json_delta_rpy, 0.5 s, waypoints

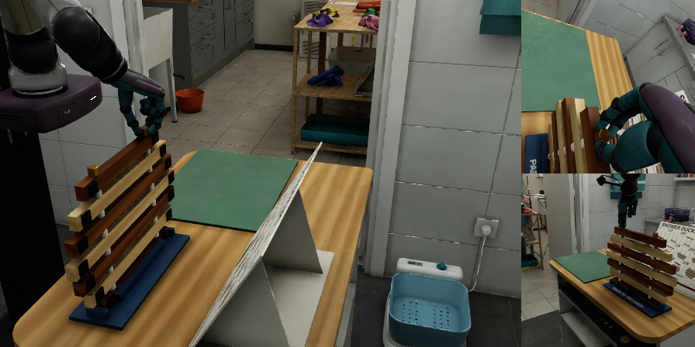R 498 -254 297, -1 0 -100, 58 81 -1, 8, tips 15 34 124, 24 59 125, 6 57 126, -9 41 57, -21 41 52. Base. Camera 1011 -1160 689, -26 86 -44, 96 28 0

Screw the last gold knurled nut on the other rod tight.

{"arm": {"position": {"x": -1.6, "y": 1.6, "z": 0.2}, "rotation": {"roll": -0.4, "pitch": -0.2, "yaw": -56.6}, "grip": 0.00, "thumb": {"thumb_x": 1.3, "thumb_y": 13.1, "thumb_z": -4.4}, "index": {"index_x": -1.7, "index_y": -7.3, "index_z": -2.6}, "middle": {"middle_x": -0.5, "middle_y": -7.6, "middle_z": -3.2}, "ring": {"ring_x": -1.0, "ring_y": 1.0, "ring_z": -1.0}, "little": {"little_x": -0.3, "little_y": 0.8, "little_z": -1.8}}, "base": {"forward": 0.0, "left": 0.1, "turn_left": 0.0}}
